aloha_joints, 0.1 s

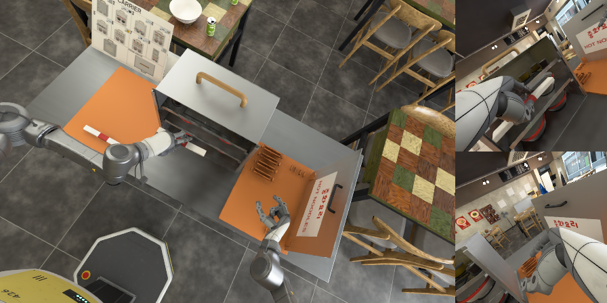R joints 78 98 -121 115 -47 -33 -139, 605 -408 275, 63 62 -46, 70 -71 0, 31, tips 13 18 134, 16 84 136, 6 47 80, -11 44 71. L joints 61 41 -76 121 7 -67 81, 627 -16 239, 36 -17 -92, -84 38 -40, 23, tips 23 -70 120, 26 -119 132, 6 -100 137, -11 -43 71. Torso joints 809. Base. Camera 382 -204 1077, 37 1 -93, 44 -88 17
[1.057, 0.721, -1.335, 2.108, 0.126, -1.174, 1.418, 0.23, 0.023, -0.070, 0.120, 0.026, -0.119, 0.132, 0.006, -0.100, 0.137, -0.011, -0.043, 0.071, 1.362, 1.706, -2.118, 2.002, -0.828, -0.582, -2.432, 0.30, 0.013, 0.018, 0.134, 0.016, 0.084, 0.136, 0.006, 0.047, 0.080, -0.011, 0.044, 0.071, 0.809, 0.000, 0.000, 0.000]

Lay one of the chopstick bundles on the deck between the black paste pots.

[1.124, 0.644, -1.326, 2.048, 0.174, -1.204, 1.415, 0.08, 0.024, -0.074, 0.117, 0.026, -0.118, 0.133, 0.007, -0.093, 0.136, -0.011, -0.044, 0.070, 1.363, 1.706, -2.119, 2.004, -0.827, -0.583, -2.434, 0.30, 0.013, 0.018, 0.134, 0.016, 0.084, 0.136, 0.006, 0.047, 0.079, -0.011, 0.044, 0.071, 0.809, 0.000, 0.000, 0.000]
